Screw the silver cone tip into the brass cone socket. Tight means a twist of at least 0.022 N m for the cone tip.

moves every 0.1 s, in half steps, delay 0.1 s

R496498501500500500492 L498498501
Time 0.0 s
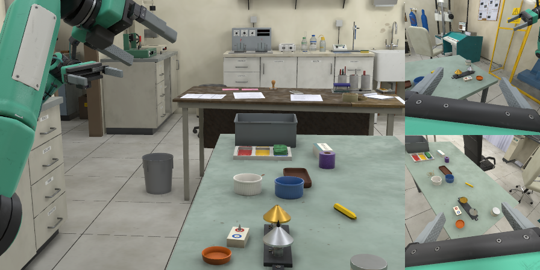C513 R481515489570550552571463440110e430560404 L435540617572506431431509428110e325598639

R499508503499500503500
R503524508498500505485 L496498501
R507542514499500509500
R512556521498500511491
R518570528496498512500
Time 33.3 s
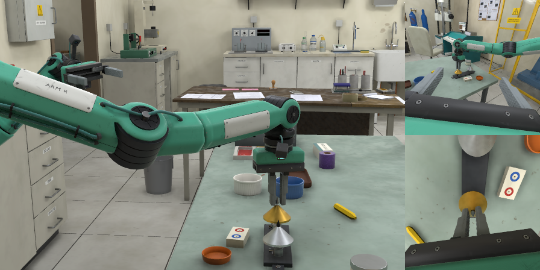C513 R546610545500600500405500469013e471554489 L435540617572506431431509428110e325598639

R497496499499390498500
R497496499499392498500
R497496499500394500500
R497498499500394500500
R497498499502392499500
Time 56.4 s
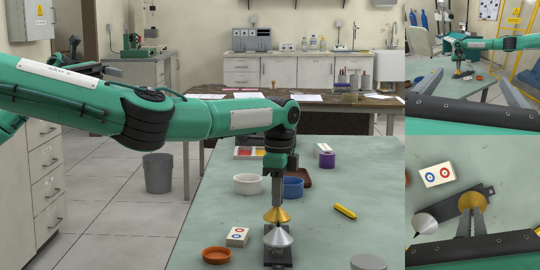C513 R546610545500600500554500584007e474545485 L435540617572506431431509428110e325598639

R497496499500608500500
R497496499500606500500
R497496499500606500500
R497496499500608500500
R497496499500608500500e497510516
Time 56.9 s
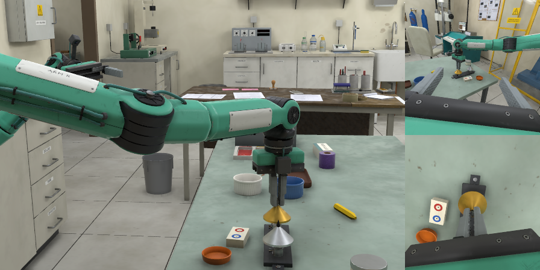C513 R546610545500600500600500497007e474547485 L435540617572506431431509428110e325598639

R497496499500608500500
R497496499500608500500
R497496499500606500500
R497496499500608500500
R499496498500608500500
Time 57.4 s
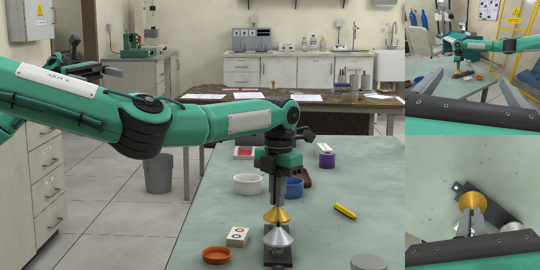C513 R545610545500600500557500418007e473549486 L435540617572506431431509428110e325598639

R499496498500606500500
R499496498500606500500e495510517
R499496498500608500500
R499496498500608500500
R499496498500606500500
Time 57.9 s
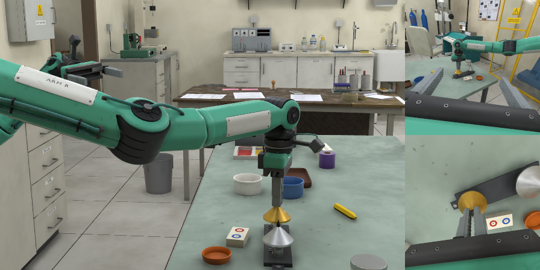C513 R545610545500600500458500409007e472552487 L435540617572506431431509428110e325598639

R499496498500608500500
R499496498498608501500
R499496498500608500500
R499496498500608500500
R499496498500606500500e494508519
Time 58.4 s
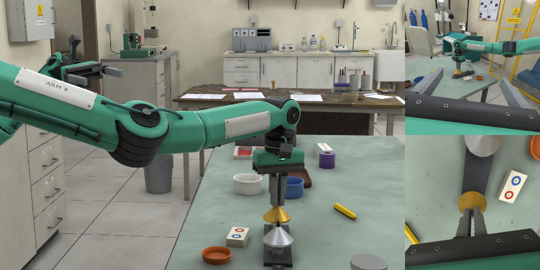C513 R545610545500600500400500501007e471554489 L435540617572506431431509428110e325598639

R499496498500600500506
R499496498500558500500
R497496499500506500500
R496498499499450498500
R497498499499410498500
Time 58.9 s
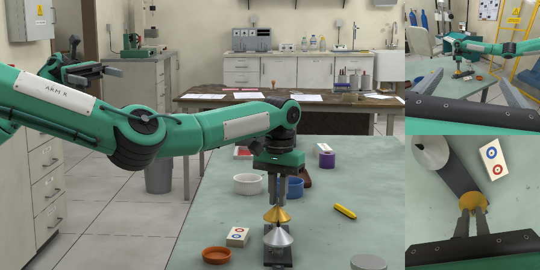C513 R546610545500600500411500546013e470555490 L435540617572506431431509428110e325598639

R497496499500396500500
R497496499500392500500
R496500499500392500500
R497498499500392500500
R497496499502394499500
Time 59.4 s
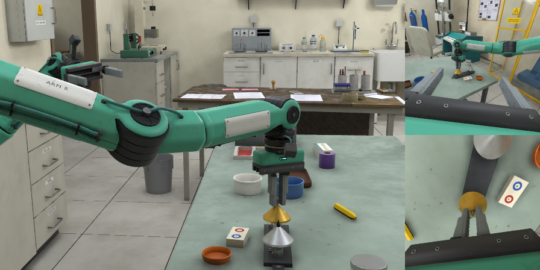C513 R545610545500600500409499459013e472552489 L435540617572506431431509428110e325598639

R497496499502394499500
R497498499499392498500e501496508
R497498499499392498500
R496498499500392500500
R497498499500392500500
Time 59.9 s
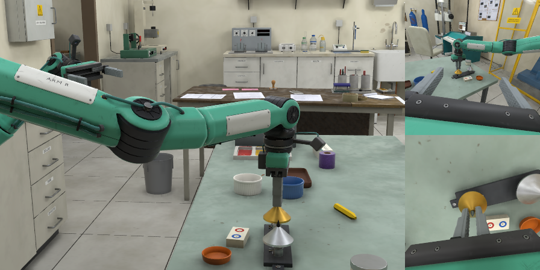C513 R546610545500600500499500400013e473550487 L435540617572506431431509428110e325598639

R497498499500392500500
R497496499502394499500
R497496499502392499500
R497498499500392500500
R497498499500392500500
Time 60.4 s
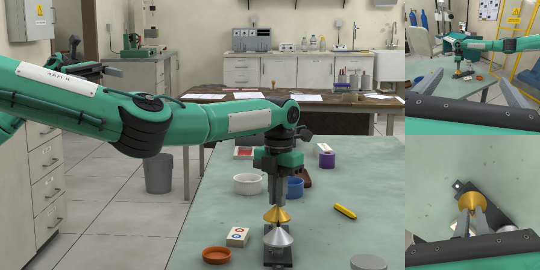C513 R546610545500600500585500448013e474547486 L435540617572506431431509428110e325598639

R497496499500392500500
R497496499500394500500
R497498499502392499500e501500508
R496498499502392499500
R496498499500392500500
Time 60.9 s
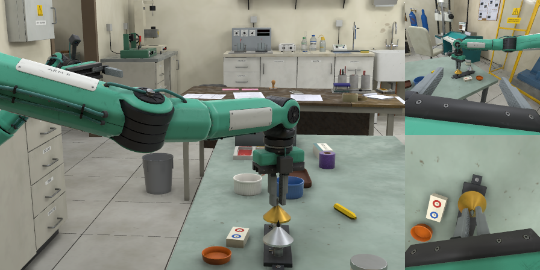C513 R546610545500600500593500537013e474546486 L435540617572506431431509428110e325598639

R498496501500394500500
R497498499499394498500
R497498499499392498500
R497496499500392500500
R497496499500394500500
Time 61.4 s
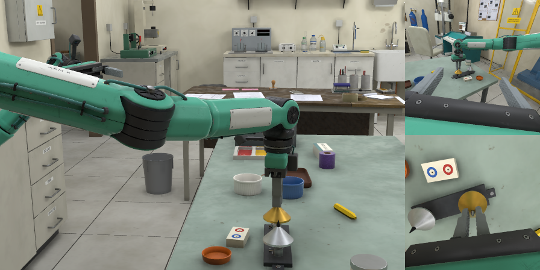C513 R546610545500600500515500599013e475544485 L435540617572506431431509428110e325598639

R497498499500400500500
R497498499500438500500
hold
R497496499500498500500
hold
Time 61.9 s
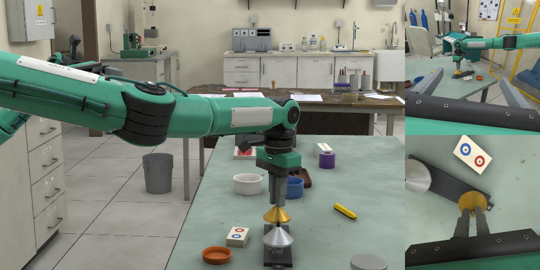C513 R546610545500600500449500586013e475543485 L435540617572506431431509428110e325598639

R497498499500502500495
R497498499500504500500
R497498499500516500497
R497498499500552500500
R497498499500588500497
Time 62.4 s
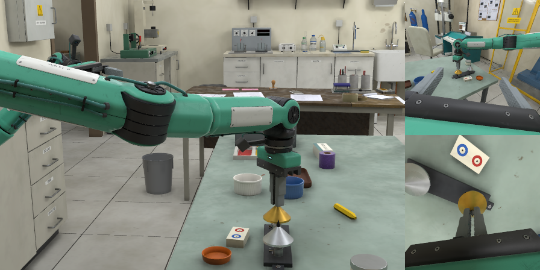C513 R546610545500600500459500591007e475543485 L435540617572506431431509428110e325598639

R497498499500604500500e496510512
R497498499500608500500
R497498499500608500500
R497498499500608500500
R497498499500608500500
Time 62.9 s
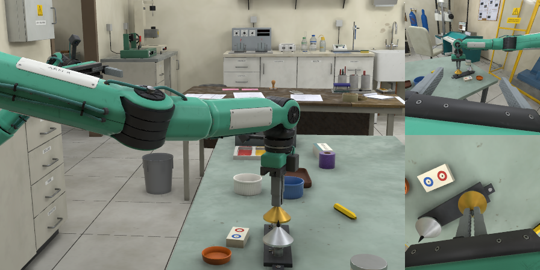C513 R546610545500600500563500578007e474545485 L435540617572506431431509428110e325598639

R497498499500608500500
R497498499500606500500
R497498499500608500500e493512511
R497498499500608500500
R497498499500608500500
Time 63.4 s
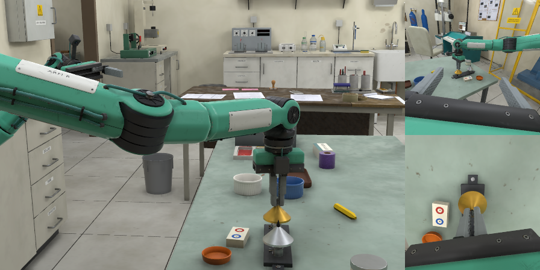C513 R545610545500600500600500496007e474547486 L435540617572506431431509428110e325598639

R497498499500606500500
R497498499500608500500
R497498499500606500500
R497498499500608500500
R497498499500608500500
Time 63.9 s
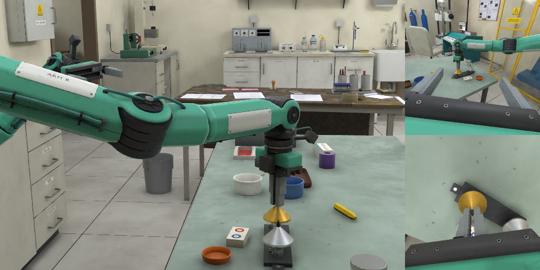C513 R545610545500600500539500408007e473549486 L435540617572506431431509428110e325598639

R499498498500608500500e495510517
R499498498500608500500
R499496498500608500500
R499496498500608500500
R499496498500608500500
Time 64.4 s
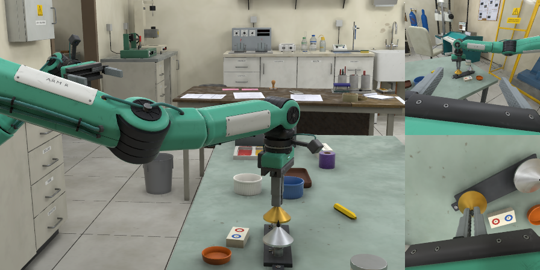C513 R545610545500600500449500414007e472551487 L435540617572506431431509428110e325598639

R499496498500606500500
R499496498500606500500
R499496498500608500500e493510517
R499496498500608500500
R499496498500606500500
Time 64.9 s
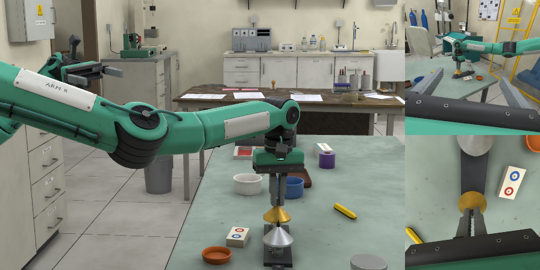C513 R545610545500600500401500510007e471554489 L435540617572506431431509428110e325598639

R499496498500600500506
R499496498500558500500
R497496499500506500500
R497498499500450500500
R497498499499410498500
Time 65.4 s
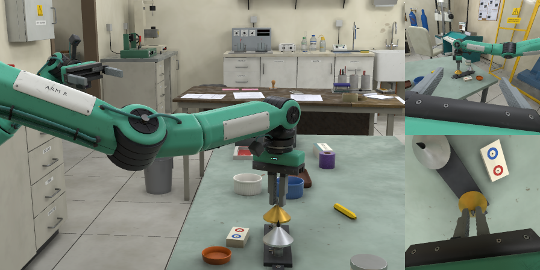C513 R545610545499600500411500546013e470555490 L435540617572506431431509428110e325598639

R497498499501394497500
R496498499500392500500
R496496499500394500500
R498496501500392500500
R497498499500392500500
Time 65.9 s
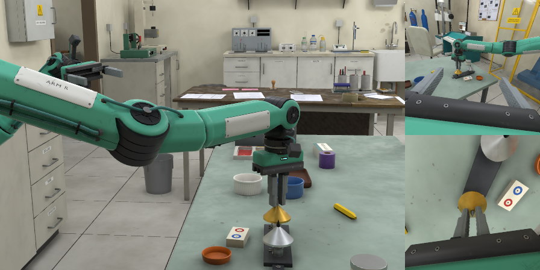C513 R545610545500600500413500450013e472552488 L435540617572506431431509428110e325598639

R497498499500392500500e500494506
R497498497502394499500
R497498499502392499500
R497496499499392498500
R498496501499392498500
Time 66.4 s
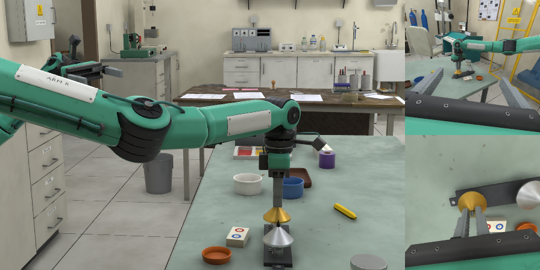C513 R546610545500600500499500400013e473550487 L435540617572506431431509428110e325598639

R498498501500394500500
R497498499500392500500
R495498498500392500500
R497496497502392499500
R497496499502392499500
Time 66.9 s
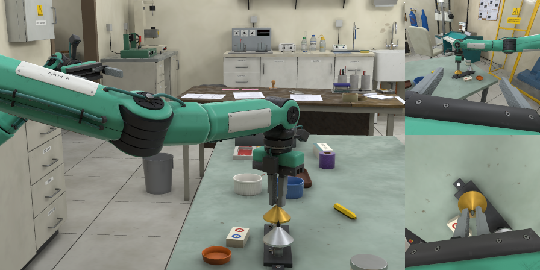C513 R545610545500600500586500448013e474548486 L435540617572506431431509428110e325598639

R498498501500394500500e498496513
R498498501500392500500
R496498499500392500500
R497496497500394500500
R497498499500394500500
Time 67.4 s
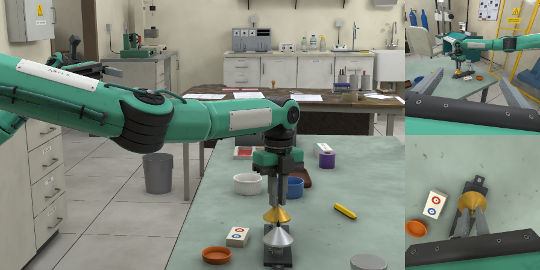C513 R546610545500600500588500547013e474546485 L435540617572506431431509428110e325598639

R497498499500392500500
R497496499502392499500
R497496499502392499500
R497498499500392500500
R497498499499392498500
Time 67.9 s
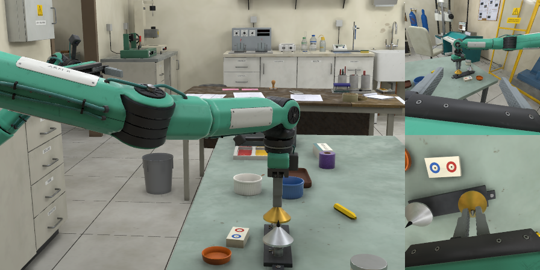C513 R546610545500600500504500600013e475544485 L435540617572506431431509428110e325598639

R496498499499400498500
R497498499500438500500
hold
R497496499500498500500
hold
